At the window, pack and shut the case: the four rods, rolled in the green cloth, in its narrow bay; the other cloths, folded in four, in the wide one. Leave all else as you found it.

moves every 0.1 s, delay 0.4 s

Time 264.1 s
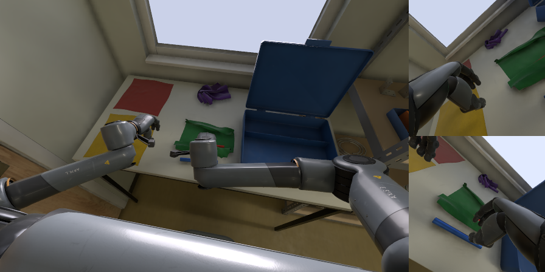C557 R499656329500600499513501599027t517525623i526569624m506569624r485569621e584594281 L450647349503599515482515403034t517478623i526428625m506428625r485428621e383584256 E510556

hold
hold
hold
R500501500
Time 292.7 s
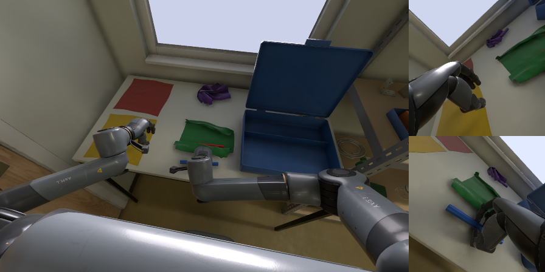C557 R497672325501600500511500599005t518530607i525560608m506544573r487540566e579601276 L446648346503599517482517403034t517478623i526428625m506428625r485428621e381581250 E510556

Rm500500497r500500497
Rm500500497
hold
Ri500496499m500500498r500501498
hold
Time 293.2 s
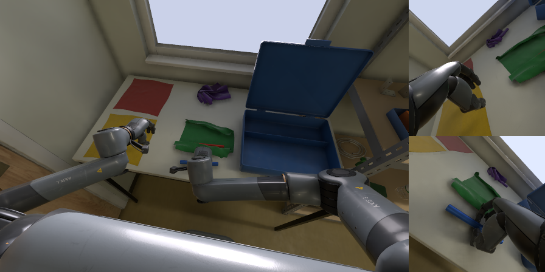C557 R497672325501600500511500599004t518531607i525559608m506544569r487540562e579601276 L446648346503599517482517403034t517478623i526428625m506428625r485428621e381581250 E510556

hold
R500497500
R500493500
R500491500t500504499r500501500
R500490500
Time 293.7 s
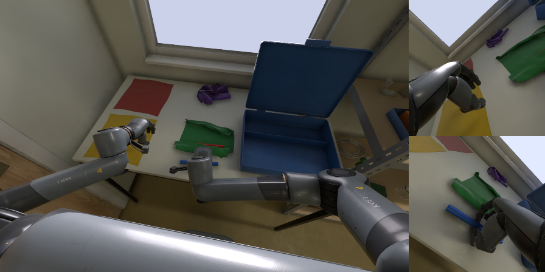C557 R497672325501600499511500599004t518531607i525559608m506544566r487541558e579601276 L446648346503599517482517403034t517478623i526428625m506428625r485428621e381581250 E510556

R500490500
R500490500
hold
hold
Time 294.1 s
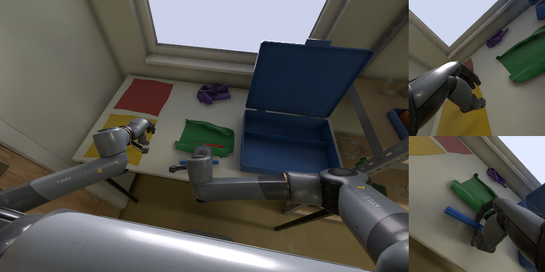C557 R497669325501600499511501599004t517531607i525558609m506544565r487542558e580601276 L446648346503599517482517403034t517478623i526428625m506428625r485428621e381581250 E510556

hold
R501497501
R501494502501500501500
R502490505501501501500
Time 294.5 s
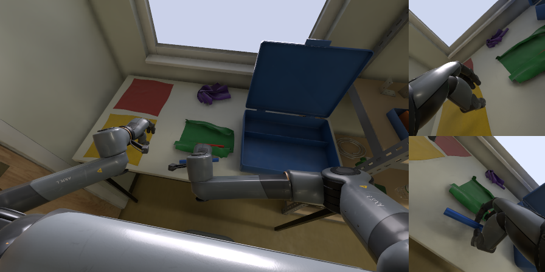C557 R497666325501600499511500599003t516531607i525559609m506544565r487542558e581600277 L446648346503599517482517403034t517478623i526428625m506428625r485428621e381581250 E510556

R502489507500503501500
R503491512500504501500e500495505
R504493516501504501500
R505496519501504501500
R504498519500504501500
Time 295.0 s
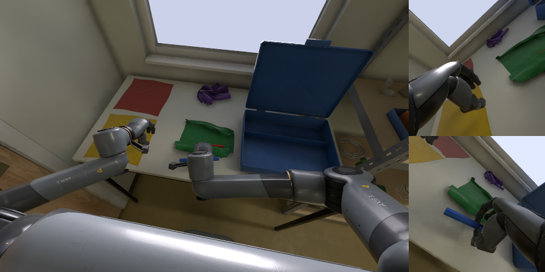C557 R498664326500600500512500599003t516531607i525559609m506544565r487542558e582599277 L446648346503599517482517403034t517478623i526428625m506428625r485428621e381581250 E510556

R504498519500503501500
R505498519500503501500
R505499519500503500500
R504499519500503500500e495495506
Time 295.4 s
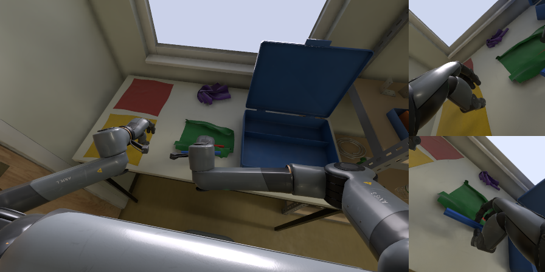C557 R500661332498600501518499598003t516531607i525559609m506544565r487542558e581598278 L446648346503599517482517403034t517478623i526428625m506428625r485428621e381581250 E510556

R504500519501503500500e496495506
R505500519501503500500e495496505
R505501519e495497504
R505502519500502500500e494497505
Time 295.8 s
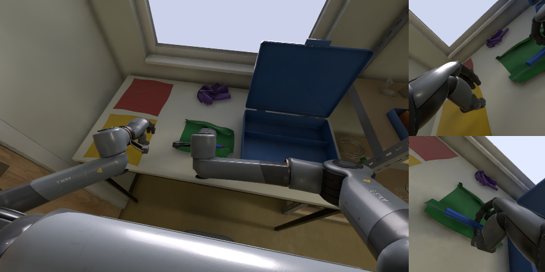C557 R501661341498600500522500597003t516531607i525559609m506544565r487542558e579597280 L446648346503599517482517403034t517478623i526428625m506428625r485428621e381581250 E510556

R504504518
R504506516
R503509512
R502511507
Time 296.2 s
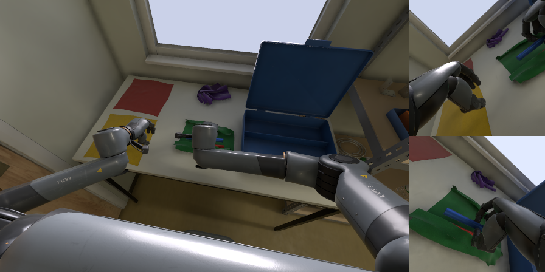C557 R503661349498600501526500597003t516531607i525559609m506544565r487542558e577595282 L446648346503599517482517403034t517478623i526428625m506428625r485428621e381581250 E510556

R501510504
R501507502
R501504501
hold
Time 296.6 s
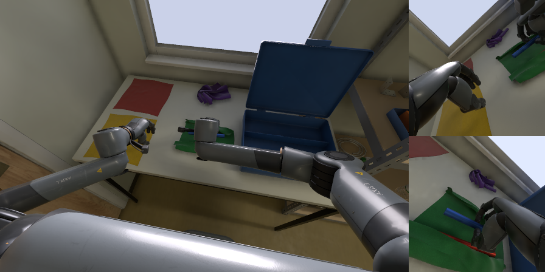C557 R505664356498600501527500596003t516531607i525559609m506544565r487542558e574595284 L446648346503599517482517403034t517478623i526428625m506428625r485428621e381581250 E510556

Rt502504499i500496499
hold
hold
R500500499
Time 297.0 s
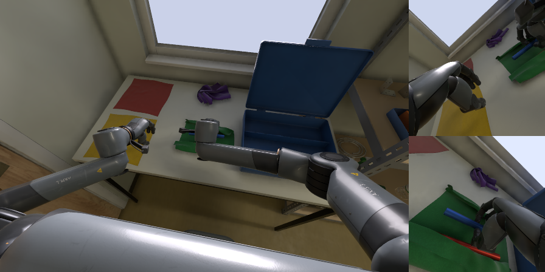C557 R505667358498600501527500596003t516531607i525559609m506544565r487542558e573596283 L446648346503599517482517403034t517478623i526428625m506428625r485428621e381581250 E510556

R500501499
R500502500
R500502500500501501500
R500503500
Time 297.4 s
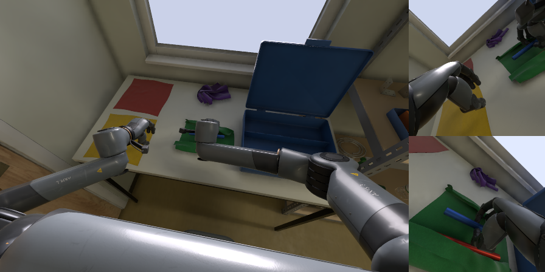C557 R505667358498600501527500596003t517531608i525558609m506544565r487542558e573596283 L446648346503599517482517403034t517478623i526428625m506428625r485428621e381581250 E510556

R499503499
R499503499
R500503499
R500503500
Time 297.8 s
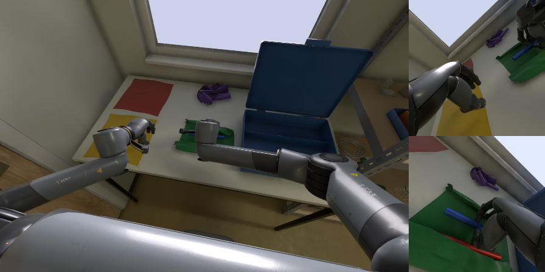C557 R505668357497600501528500596003t517531608i525558609m506544565r487542558e573596283 L446648346503599517482517403034t517478623i526428625m506428625r485428621e381581250 E510556

R500500500
hold
hold
hold
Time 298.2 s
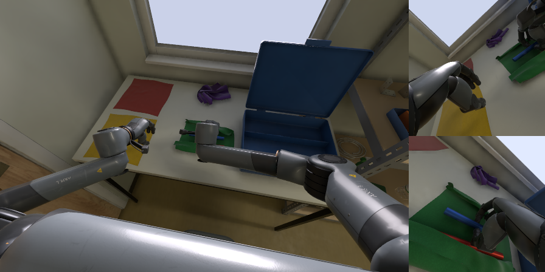C557 R505670357497600501528500596003t517531608i525558609m506544565r487542558e572597283 L446648346503599517482517403034t517478623i526428625m506428625r485428621e381581250 E510556

hold
hold
hold
R501501501
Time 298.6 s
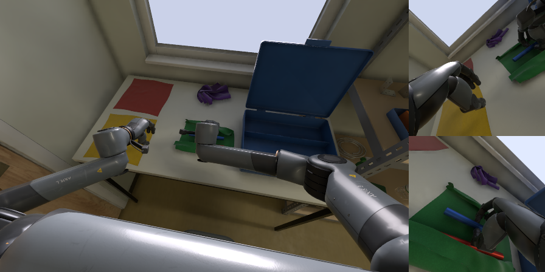C557 R505670357497600501528500596003t517531608i525558609m506544565r487542558e572597283 L446648346503599517482517403034t517478623i526428625m506428625r485428621e381581250 E510556

R501502502
R501503503
R501503503
hold
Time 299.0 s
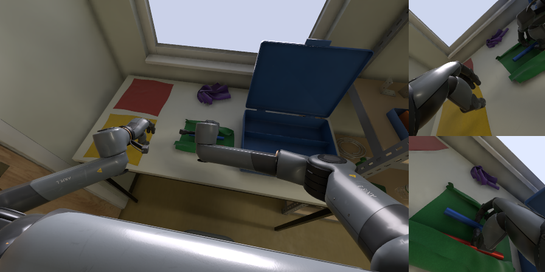C557 R505670357497600501528500596003t517531608i525558609m506544565r487542558e572597283 L446648346503599517482517403034t517478623i526428625m506428625r485428621e381581250 E510556

hold
hold
hold
hold
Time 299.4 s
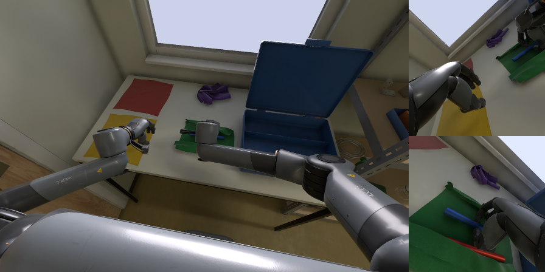C557 R506671358497600501528500596003t517531608i525558609m506544565r487542558e571597283 L446648346503599517482517403034t517478623i526428625m506428625r485428621e381581250 E510556

R500500500t501503499i500497498
Rt500501500i500499500
Rt500499500i500501500
Rt500498500i500502500
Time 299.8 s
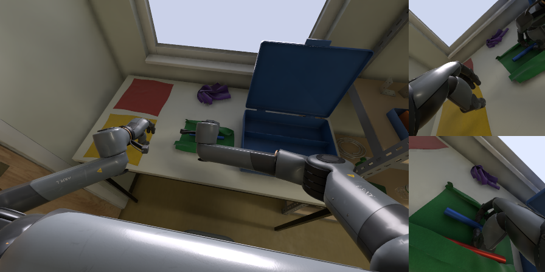C557 R506671359497600501528500596003t517531608i525558609m506544565r487542558e571597283 L446648346503599517482517403034t517478623i526428625m506428625r485428621e381581250 E510556

Rt500498500
Rt500497500i500503500
Rt500494501i501507500m500500502r500499502
Rm500500505r500499505
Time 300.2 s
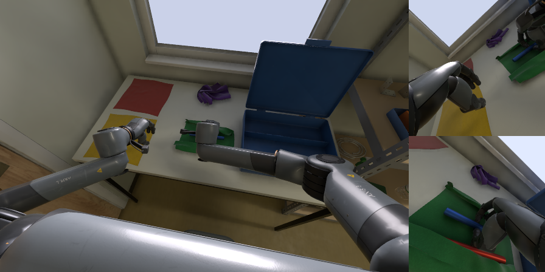C557 R506671359497600501528500596004t517531608i525559610m506544565r487542558e571597283 L446648346503599517482517403034t517478623i526428625m506428625r485428621e381581250 E510556

Rt500495500i500504499m500500506r500498506
Rt501497499m500500506r500499505
Rm500500505r500499504
hold
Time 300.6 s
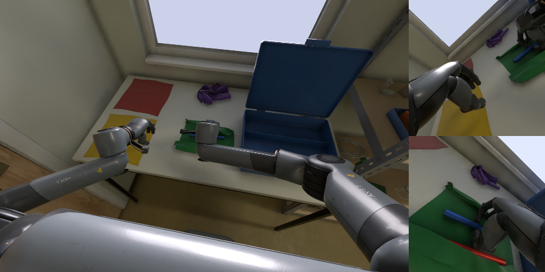C557 R506671359497600501528500596009t517527608i525563610m506544566r487542558e571597283 L446648346503599517482517403034t517478623i526428625m506428625r485428621e381581250 E510556

Rt501500499
Rt500501500
hold
hold
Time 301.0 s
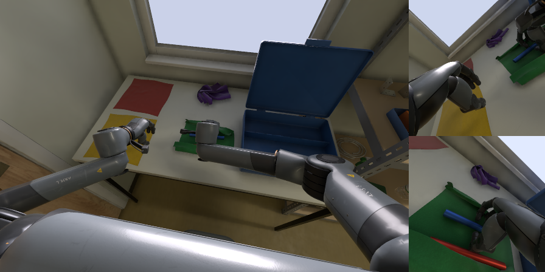C557 R506671359497600501528500596016t517523608i526567609m506544573r487540565e571597283 L446648346503599517482517403034t517478623i526428625m506428625r485428621e381581250 E510556

Rt500502500
hold
R500498500
R500494500
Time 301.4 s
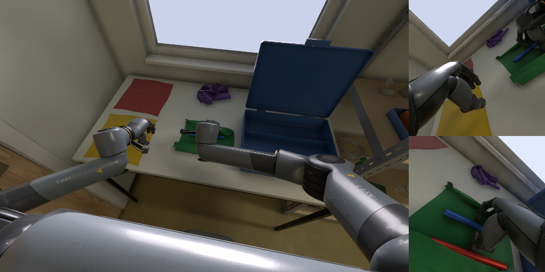C557 R506671359497600501528500596015t518524607i526567609m506544575r487540566e571597283 L446648346503599517482517403034t517478623i526428625m506428625r485428621e381581250 E510556

R500489500
R500486500
R500483499497498500500
R499480498494495500500
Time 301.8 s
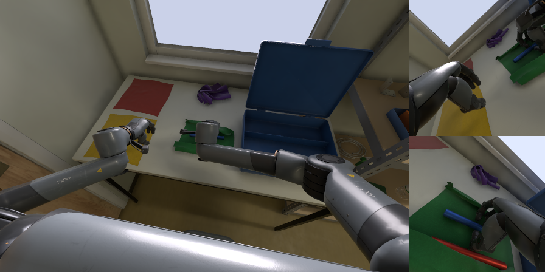C557 R506671358497600501528500596013t518525607i526567609m506544575r487540566e571597283 L446648346503599517482517403034t517478623i526428625m506428625r485428621e381581250 E510556

R499480499491493500500
R499484499490492500500
R499489499491493500500
R500493499494495500500
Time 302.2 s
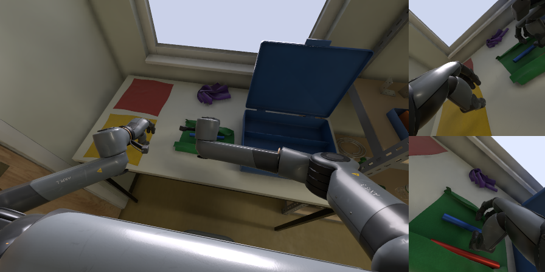C557 R506665358497600500527501596013t518525607i526567609m506544575r487540566e573595284 L446648346503599517482517403034t517478623i526428625m506428625r485428621e381581250 E510556

R500495499496497500500e501493504
Re501495503
hold
hold
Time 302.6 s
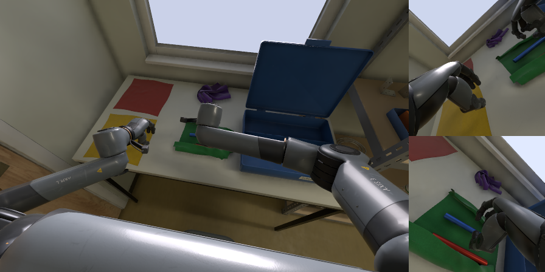C557 R505658357498599486517514598013t518525607i526567609m506544575r487540566e575591286 L446648346503599517482517403034t517478623i526428625m506428625r485428621e381581250 E510556

hold
Rt499500502i500502503m500500502
Rt499493509i501510511m500502513r500499506
Rt499480515i502525516m500516535r500504529
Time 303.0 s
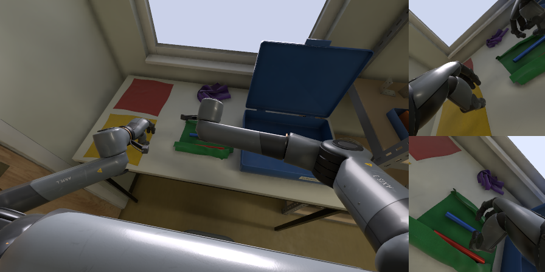C557 R505657357498598483514517597013t518525607i526567609m506544575r487540566e576589288 L446648346503599517482517403034t517478623i526428625m506428625r485428621e381581250 E510556

Rt500467513i503533511m500547546r498533552
Rt501471506i503528503m500559535r495562547
R500500500t501481500m500548515r495562526
Rt500492499m500521501r497533505
Rt500496499m500508499r499514498
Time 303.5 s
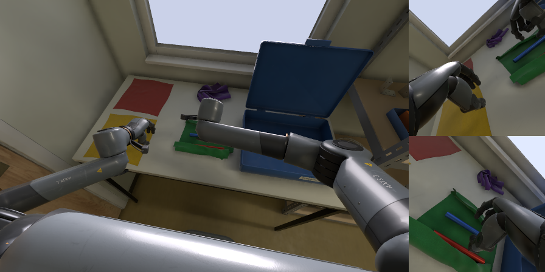C557 R505657357498598483514517597027t517518616i527578620m506545590r487538575e576589288 L446648346503599517482517403034t517478623i526428625m506428625r485428621e381581250 E510556

Rr499506498
Rm500503500
hold
Rt500507502i499492501m500495500r500496500
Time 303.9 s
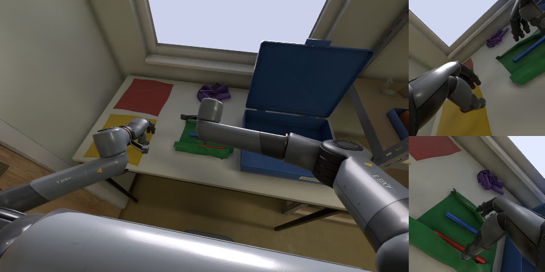C557 R505657357498598483514517597096t517488622i529606623m506604624r483601623e576589288 L446648346503599517482517403034t517478623i526428625m506428625r485428621e381581250 E510556

R499500500499500500500t500512502i499487501m500489500r501490500
R498500500498500500500t500514501i499486501m500487500r501487500
R497500499496500500500i499494500m500489500r501489500
R497500499495499500500t500506500i500497500m500495500r501494500
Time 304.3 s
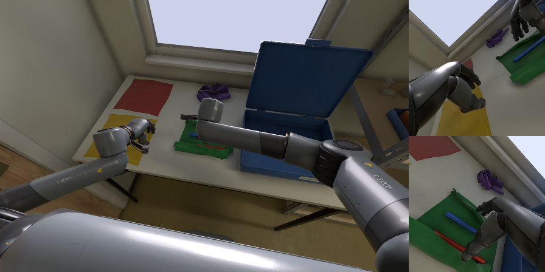C557 R505657357498598483514517597096t517487622i529606623m506607624r482607621e576589288 L446648346503599517482517403034t517478623i526428625m506428625r485428621e381581250 E510556

R496501499495499500500t500494499i500498500m500500501
R495502497494499500500t499497499i500495500m500498500
R495503495494500499500t500499499i500499500m500499500
R496505495495500499500i500501500m500498500
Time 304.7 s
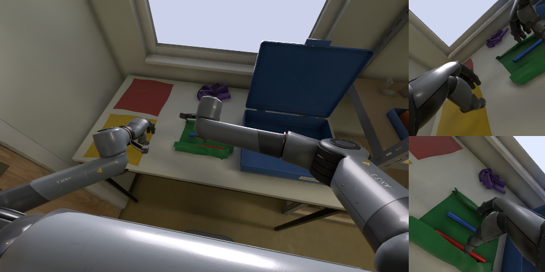C557 R504657357498598478514522597073t517502626i528592625m506593624r483593621e574589288 L446648346503599517482517403034t517478623i526428625m506428625r485428621e381581250 E510556

R497509495t500502499
R499511496t500501500i500500501m500499500
R500510497t500501500i500501500
R500507499
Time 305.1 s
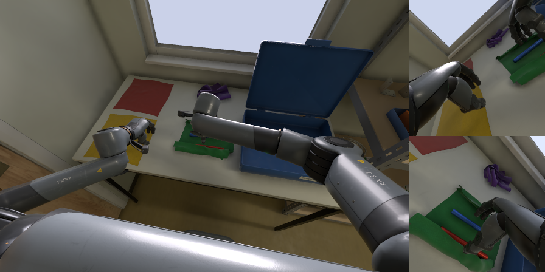C557 R502658355499595470513530595073t517500624i527589625m506591624r483592621e571588289 L446648346503599517482517403034t517478623i526428625m506428625r485428621e381581250 E510556

R500504500
hold
hold
Ri500499500
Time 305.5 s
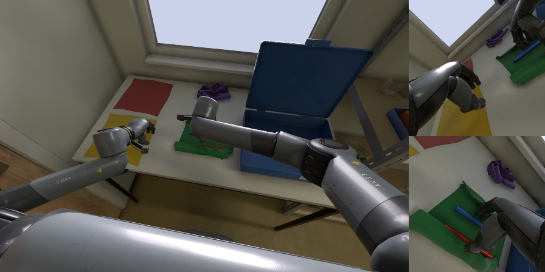C557 R502662354499595469513531594072t517502623i528591625m506591625r483592621e569590289 L446648346503599517482517403034t517478623i526428625m506428625r485428621e381581250 E510556

R500500499
R500500498
R500500497
R500501497
R500501496
R500500495500499500500
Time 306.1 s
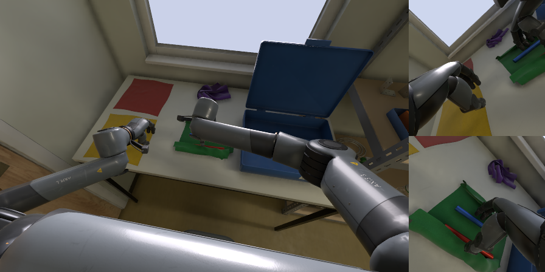C557 R502663353499595469513531594072t517502623i528591625m506591625r483592621e569590289 L446648346503599517482517403034t517478623i526428625m506428625r485428621e381581250 E510556

R500500495
R500500495
R500500495
R499500494
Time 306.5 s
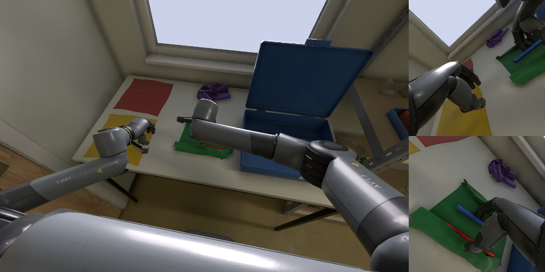C557 R502663352499595469513531594072t517502623i528591625m506591625r483592621e570591288 L446648346503599517482517403034t517478623i526428625m506428625r485428621e381581250 E510556

R499500494
R500500495
R500500495
R499500494
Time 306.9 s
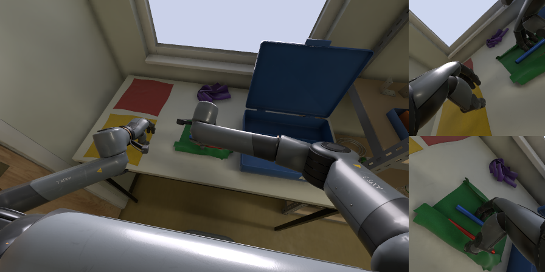C557 R501663350499595469513531594072t517502623i528591625m506591625r483592621e571591287 L446648346503599517482517403034t517478623i526428625m506428625r485428621e381581250 E510556

R499500494
R499500495m500501500
R499500495e502498501
R500500495
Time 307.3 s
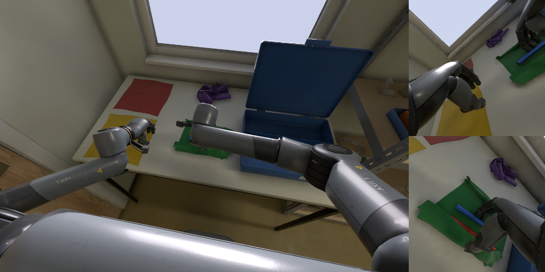C557 R501663348499595469512531594072t517502623i528591625m506591625r483592621e572592287 L446648346503599517482517403034t517478623i526428625m506428625r485428621e381581250 E510556

R500500495
R499500494
R499500495
R499500496
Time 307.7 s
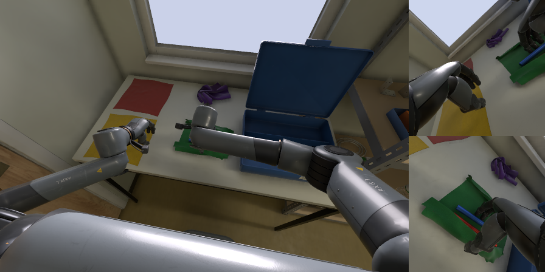C557 R501663345499595469512531594072t517502623i528591625m506591624r483592621e573592286 L446648346503599517482517403034t517478623i526428625m506428625r485428621e381581250 E510556

R500500496
R500500497
R500500498
hold
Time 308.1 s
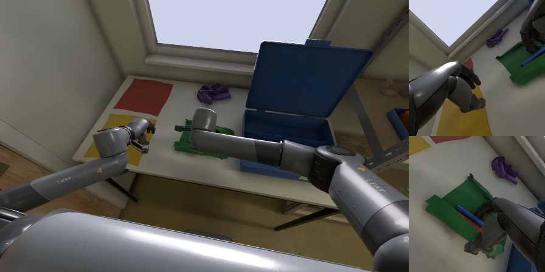C557 R500663343499595469512531594072t517502623i528591625m506591624r483592621e574592286 L446648346503599517482517403034t517478623i526428625m506428625r485428621e381581250 E510556

hold
hold
hold
hold
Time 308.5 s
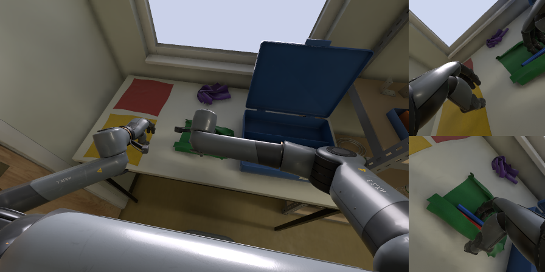C557 R500663342499595469512531594072t517502623i528591625m506591624r483592621e574593285 L446648346503599517482517403034t517478623i526428625m506428625r485428621e381581250 E510556

R500497503t500505500m500496500r500496500 L503500499t500503500i500497500m500497500r500497500
R501493506t500510500m500490500r501490500 L507500499t500508500i501492500m500492500r499492500
R501485505t500503500i500498500m500499500r501494500 L512501498
R502480502501500500500t500506500i499493500m500499500r500495500 L515502498501500500500
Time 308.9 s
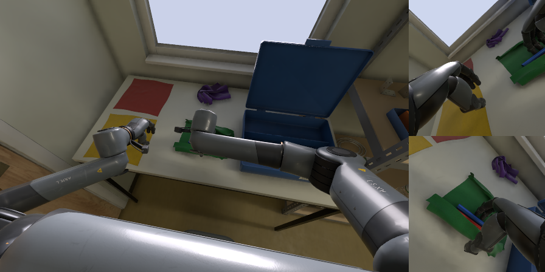C557 R500663342499595469512531594072t517502623i528591625m506591624r483592621e574593285 L446648346503599517482517403034t517478623i526428625m506428625r485428621e381581250 E510556

R506483495506501500500i500495500m500497500r500497500 L518504497503500500500
R512491489512501499500t500504500i499495500r500496500 L520506497504500499500
R515497485516501499500t500503500i499495500m500495500 L521508497504500499500
R515499484517501499500t500501500i500498500m500500499e525504485 L520509498504500499500
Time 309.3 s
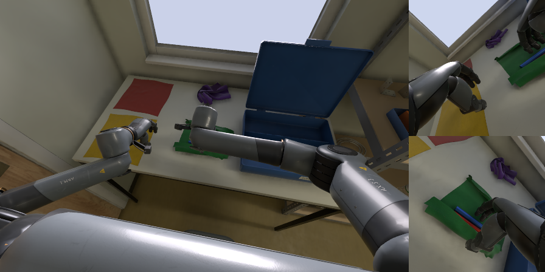C557 R501660343499595469513531594062t517509624i528590625m506585625r484584621e575592286 L449648345503599517482517403046t517484624i526422625m506421625r485421621e382583250 E510556

R515500485516501499500t500506500i500497500m500499500 L519511498504500499500
R514501486516500499500t499500500i500499500 L519511498504500499500
R514504488516500498500t500504500i500497500m500498500 L519512498503500500500
R515508488516500498500t500498500i500499500m500498500 L518512498503500500500
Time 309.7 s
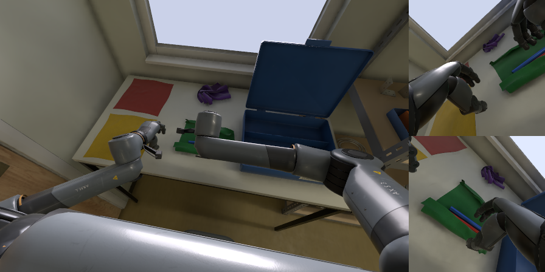C557 R505655340500599484514515598054t517512624i527583625m506582625r484581621e583592283 L457650345504598522483522404050t517486623i527420625m506420625r484420621e387592249 E510556

R514512490514500498500t500499500i500499500 L515512498503501499500e511512499
R511514492513500498500 L512511498
R508513494510500498500e503504493 L509509499501500499500
R505510496506500499500 L506506500
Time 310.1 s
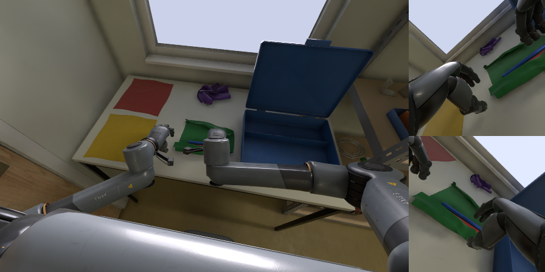C557 R511655335502600509515491598050t517515624i527581625m506582624r484580621e591594276 L466655344504596527483527405050t517486623i527420625m506420625r484420621e394601247 E510556

R503505498503500500500 L503503500
hold
hold
hold
